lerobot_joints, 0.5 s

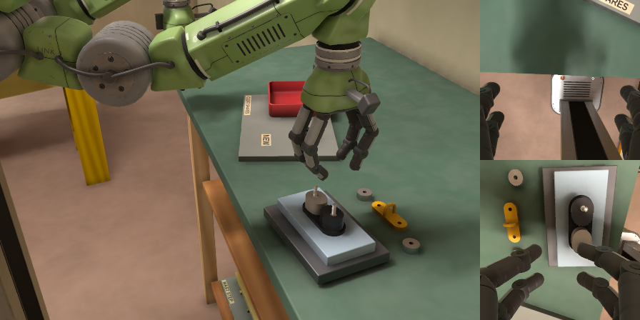R joints 21 -13 78 50 117 152 -89, 479 -346 111, 1 0 -100, -100 -9 -1, 38, tips 18 -27 147, 18 27 147, -18 27 147, -18 -27 147. L joints -9 -54 87 82 114 155 -148, 356 154 96, 0 0 -100, 0 -100 0, 126, tips 18 74 147, 18 -74 147, -18 -74 147, -18 74 147. Torso joints 842. Base. Camera 168 -927 491, 24 83 -50, 95 -30 -3
{"right_j1.pos": 20.6, "right_j2.pos": -13.3, "right_j3.pos": 78.3, "right_j4.pos": 50.1, "right_j5.pos": 117.1, "right_j6.pos": 151.6, "right_j7.pos": -88.9, "right_grip.pos": 30, "right_thumb_x.pos": 18.4, "right_thumb_y.pos": -27.0, "right_thumb_z.pos": 146.6, "right_index_x.pos": 18.4, "right_index_y.pos": 26.9, "right_index_z.pos": 146.8, "right_middle_x.pos": -18.4, "right_middle_y.pos": 27.2, "right_middle_z.pos": 146.8, "right_ring_x.pos": -18.4, "right_ring_y.pos": -27.2, "right_ring_z.pos": 146.8, "left_j1.pos": -8.8, "left_j2.pos": -53.6, "left_j3.pos": 86.8, "left_j4.pos": 82.3, "left_j5.pos": 113.6, "left_j6.pos": 155.4, "left_j7.pos": -147.7, "left_grip.pos": 100, "left_thumb_x.pos": 18.4, "left_thumb_y.pos": 74.0, "left_thumb_z.pos": 146.6, "left_index_x.pos": 18.4, "left_index_y.pos": -74.1, "left_index_z.pos": 146.5, "left_middle_x.pos": -18.4, "left_middle_y.pos": -74.1, "left_middle_z.pos": 146.5, "left_ring_x.pos": -18.4, "left_ring_y.pos": 74.1, "left_ring_z.pos": 146.5, "t1.pos": 842.0, "forward.pos": 0.0, "left.pos": 0.0, "turn_left.pos": 0.0}

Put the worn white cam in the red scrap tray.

{"right_j1.pos": 21.7, "right_j2.pos": -22.1, "right_j3.pos": 82.9, "right_j4.pos": 53.9, "right_j5.pos": 116.0, "right_j6.pos": 152.7, "right_j7.pos": -91.0, "right_grip.pos": 30, "right_thumb_x.pos": 18.4, "right_thumb_y.pos": -26.8, "right_thumb_z.pos": 146.6, "right_index_x.pos": 18.4, "right_index_y.pos": 26.1, "right_index_z.pos": 146.8, "right_middle_x.pos": -18.4, "right_middle_y.pos": 27.3, "right_middle_z.pos": 146.7, "right_ring_x.pos": -18.4, "right_ring_y.pos": -27.3, "right_ring_z.pos": 146.7, "left_j1.pos": -8.8, "left_j2.pos": -53.4, "left_j3.pos": 86.7, "left_j4.pos": 82.2, "left_j5.pos": 113.6, "left_j6.pos": 155.4, "left_j7.pos": -147.6, "left_grip.pos": 100, "left_thumb_x.pos": 18.4, "left_thumb_y.pos": 74.0, "left_thumb_z.pos": 146.6, "left_index_x.pos": 18.4, "left_index_y.pos": -74.1, "left_index_z.pos": 146.5, "left_middle_x.pos": -18.4, "left_middle_y.pos": -74.1, "left_middle_z.pos": 146.5, "left_ring_x.pos": -18.4, "left_ring_y.pos": 74.1, "left_ring_z.pos": 146.5, "t1.pos": 842.0, "forward.pos": -0.1, "left.pos": 0.0, "turn_left.pos": 0.0}
